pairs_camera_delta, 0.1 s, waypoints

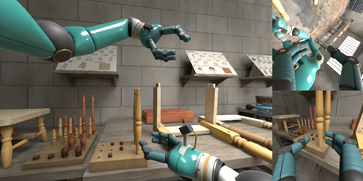R 45 164 327, -63 1 78, 78 -1 63, 39, tips 0 -29 145, 12 27 147, -12 28 147. L 130 -137 311, 65 57 -50, 66 -75 1, 48, tips 0 33 145, 12 -32 146, -12 -32 146. Base. Head 4 0. Camera 960, 0 -100 0

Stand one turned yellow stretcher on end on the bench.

R: rotation rx=+0.2 ry=+0.0 rz=+0.5 grip=+1 thumb thumb_x=+0 thumb_y=+0 thumb_z=+0 index index_x=+0 index_y=+0 index_z=+0 middle middle_x=+0 middle_y=+0 middle_z=+0 | L: position x=+0 y=+0 z=+0 rotation rx=+0.0 ry=+0.1 rz=+0.4 thumb thumb_x=+0 thumb_y=+0 thumb_z=+0 index index_x=+0 index_y=+0 index_z=+0 middle middle_x=+0 middle_y=-1 middle_z=+0 | base forward=+0 left=+0 turn_left=+0.0 | head pan=-0.5 tilt=+0.0
